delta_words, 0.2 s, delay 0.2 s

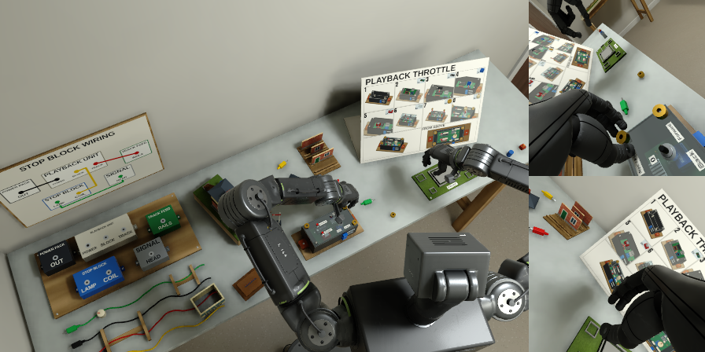R 522 1254 732, 0 100 0, -49 0 87, 24, tips 12 21 104, 20 58 106, 5 58 105, -8 34 56, -18 33 50. L 264 1326 637, -1 100 0, -85 -1 -53, 18, tips 15 -24 105, 21 -54 105, 5 -54 105, -8 -36 48, -18 -35 44. Base. Camera 2256, 2 87 49, 100 -2 0

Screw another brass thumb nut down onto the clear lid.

R left 1 open 1t500500500m500500500r500500499l500500500 L right 1 up 1 ccw 32 tipright 1 open 1t499500500i499500501m500500500r500503505l501502504 B500500500
